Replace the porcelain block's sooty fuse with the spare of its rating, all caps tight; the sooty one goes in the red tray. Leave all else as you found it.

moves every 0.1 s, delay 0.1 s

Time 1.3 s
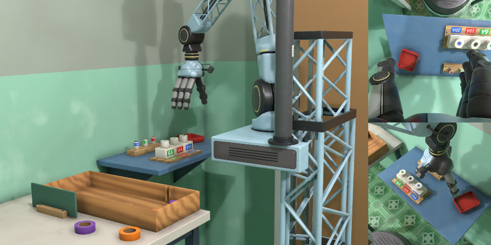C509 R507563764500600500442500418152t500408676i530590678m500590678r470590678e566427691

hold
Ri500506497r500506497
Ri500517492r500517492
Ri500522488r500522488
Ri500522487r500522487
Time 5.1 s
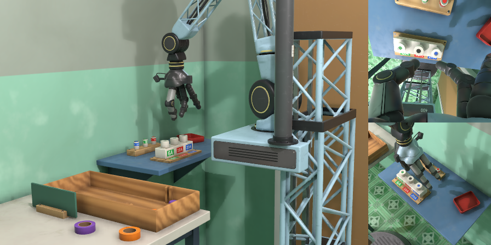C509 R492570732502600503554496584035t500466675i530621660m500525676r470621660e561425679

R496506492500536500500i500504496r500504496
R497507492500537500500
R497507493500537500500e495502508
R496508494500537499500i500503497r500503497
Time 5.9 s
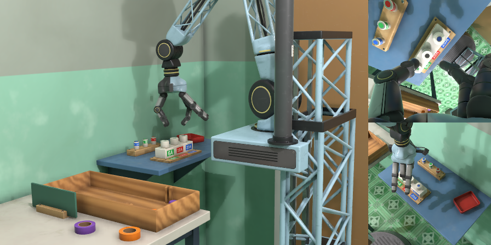C509 R489577726505600499599495488045t500465676i530621660m500533678r470621660e556427684

R500501500500505500500
R500501499500504500500
R500501499500504500500i500503497r500503497
R500501500500504500500
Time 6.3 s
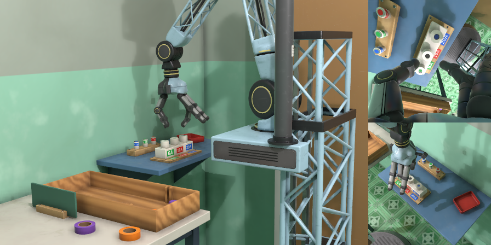C509 R489578726505600499597494475045t500465676i530620661m500533678r470620661e555427684

R500501500500504500500i500503497r500503497
R500501500500504500500i500503497r500503497
R500501500500504500500i500503497r500503497
R500501500500504500500i500507494r500503497
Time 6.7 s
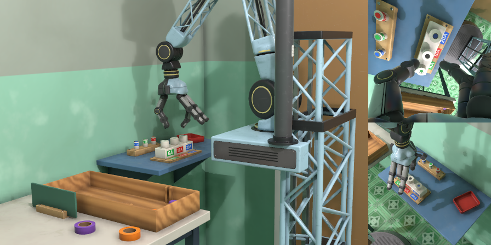C509 R489578726505600498595494469045t500465676i530618663m500533678r470618663e555427685

R500501500500504500500
R500502500500504500500i500508493
R500501500500505500500i500503497
R500501500500504500500e496500495
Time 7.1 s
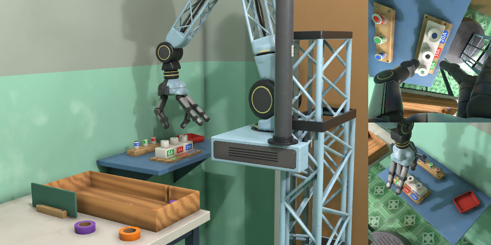C509 R489579726505600498593494464045t500465676i530624658m500533678r470616665e554427685

R500501500500504500500e494500493
R499501499500504500500e493500493
R500501500500504500500r500506495e493500493
R500501500500504500500e493501492
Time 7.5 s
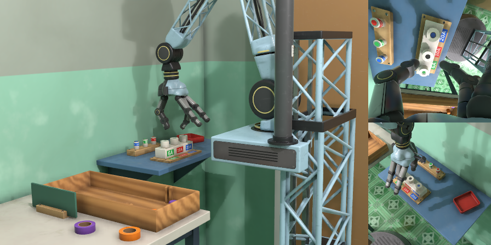C509 R489580725505600498590494457045t500465676i530625657m500533678r470616665e552427683

R500502499500505500500r500505496e493501492
R500502500500505500500r500505496e492501492
R501502500500505500500r500505496e492501491
R500501500500505500500r500505496e492501491
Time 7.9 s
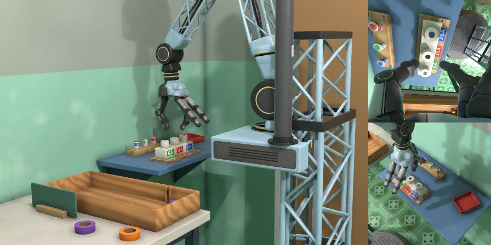C509 R489580725505600497587494451045t500465676i530625657m500533678r470620661e549427679

R500501500500504499500e492501492
R500502500500504499500e491501492
R500502500500505500500r500502498e492501491
R500502500500505500500e492501491
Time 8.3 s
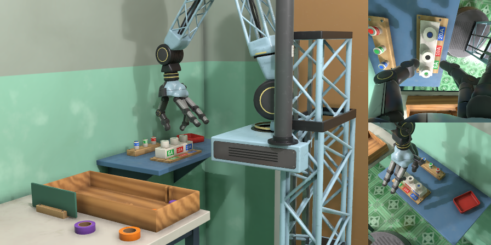C509 R489581725505600496583494445045t500465676i530625657m500533678r470623659e545428676

R500502500500505500500e492501492
R500502500500505500500e492501492
R500501500500505500500e493501492
Re495501494
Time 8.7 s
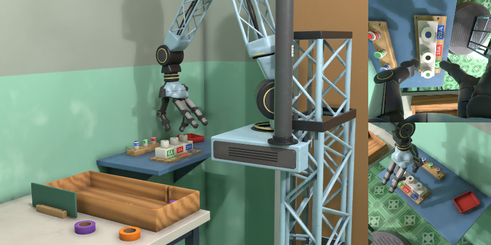C509 R489582725505600496579494439045t500465676i530625657m500533678r470623659e542428672

hold
hold
R500509500t500501500r500502498
R499517500
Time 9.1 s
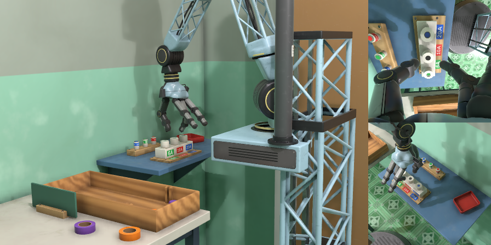C509 R489582725505600496577494437045t500465676i530625657m500533678r470623659e540429671

R498521500t500505499i500498502m500495499r500501499
R499520500t500502500i500500501m500499501r500502498
R501516500t500502499m500498500
R500511500t500506499i500498502m500493499r500501499e488505498
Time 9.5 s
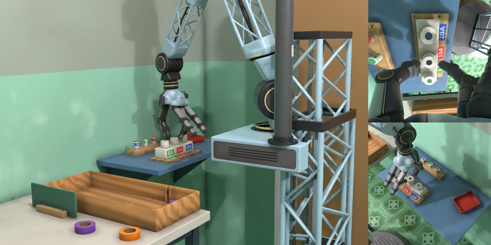C509 R488590725505600496577493437040t500467676i530624657m500531677r470622660e532432672

R500506500t500503500i500500499m500497500r500503497e492503497
Rt500504501m500496501
Rt500499501i500502498m500497501
Rm500495500
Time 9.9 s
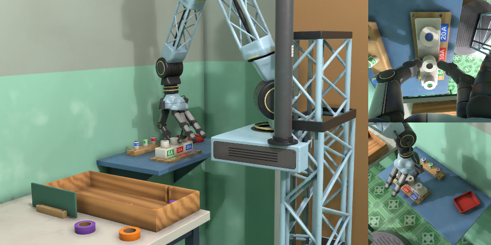C509 R488593725505600496577494437034t500471676i530621660m500527678r470621661e528433672

Rm500494500
Rt500506498i500503497m500492497r500503497
Rt500514496i500499501m500481493r500499500
Rt500520493i500495504m500472488r500496503
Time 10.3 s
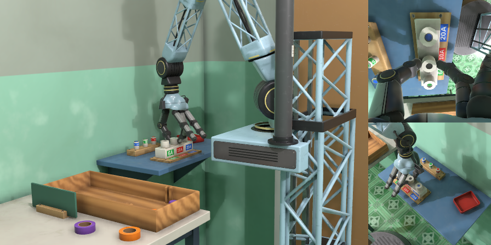C509 R488593725505600496577494437030t500471676i530621661m500524678r470620661e528433672

Rt500519493i500493506m500472488r500494504
R500499500500499500500t500519493i500492506m500471487r500495503
R500499500500490500500i500492506r500497502
R500499500500479500500i500494504
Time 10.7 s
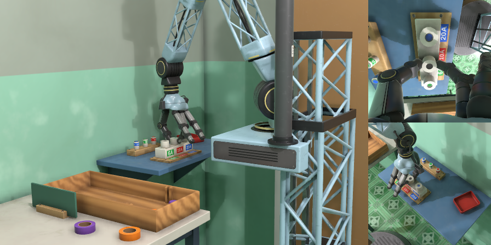C509 R488593725505600496579494439027t500473675i530613667m500524678r470607671e528433672

R500499500500466500500i500496503r500502498
R500499499500457500500
R500499499500452500500i500498501m500471488r500503498
R500499498500451500500i500499500
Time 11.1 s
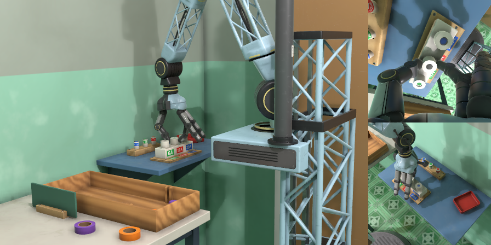C509 R488593726506600499599494487027t500473675i530608670m500523678r470603673e530432674

R500499498500452500500
R501499498500452500500i500497502
R501499498500453500500i500494503
R501499498500454500500
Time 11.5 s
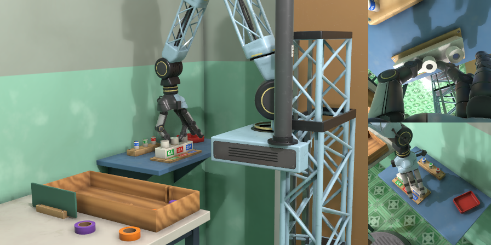C509 R488593726505600504582494557027t500473675i530606672m500523678r470604673e534431676

R502499499500455500500
R502499499500456500500i500496502m500472488
R502499499500457500500
R502499499500458500500i500496502m500471488
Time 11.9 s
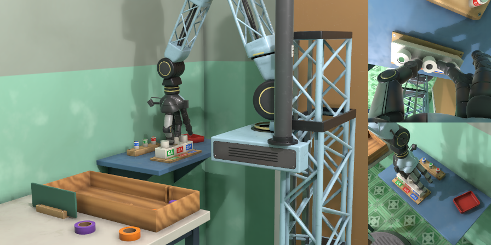C509 R488593725502600506529494596027t500473675i530599675m500523678r470605673e538430679

R502499499500459500500
R503499499500460500500
R503499500500460499500
R503499500500461499500i500498500
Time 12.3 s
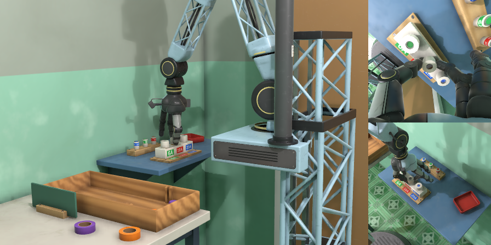C509 R488593725498600506468493594027t500473675i530596676m500523678r470605672e542429681

R503499500500462500500
R503499501500462500500
R502499501500462499500
R502499501500462499500
